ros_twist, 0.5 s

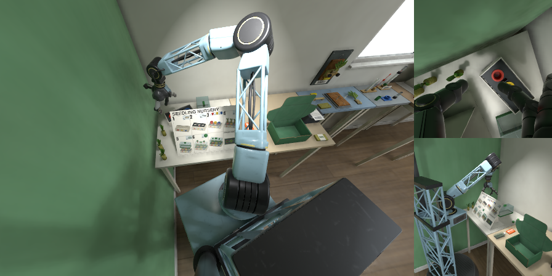R 758 110 190, 13 12 -98, 72 -70 1, 59, tips 0 -42 175, 30 121 160, 0 40 178, -30 124 157. Base. Camera 4 170 844, 51 -26 -82, -46 -89 0

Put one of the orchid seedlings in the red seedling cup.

twist: {linear: {x: -0.171, y: 0.143, z: -0.009}, angular: {x: 0.21, y: -0.24, z: -0.33}}
gripper: {position: 0.059}
thumb: {thumb_x: 0.000, thumb_y: 0.000, thumb_z: 0.000}
index: {index_x: 0.000, index_y: 0.000, index_z: 0.000}
middle: {middle_x: 0.000, middle_y: 0.000, middle_z: 0.000}
ring: {ring_x: 0.000, ring_y: 0.000, ring_z: 0.000}
cmd_vel: {linear: {x: 0.000, y: 0.000}, angular: {z: 0.000}}
